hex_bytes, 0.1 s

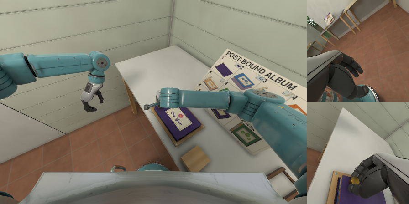R 37 478 323, 0 100 0, -5 0 100, 16, tips 17 31 124, 24 62 125, 6 63 125. L -287 434 294, 0 100 0, 52 0 86, 33, tips 15 -23 124, 24 -70 125, 7 -71 126. Base. Head 0 54. Camera 1361, 0 81 58, 100 0 0

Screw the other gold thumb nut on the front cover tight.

7FF7FA7FB7F67F185DFB9800800800800800800800800800800800800800800800A86800800800800800800800800800800800800800800
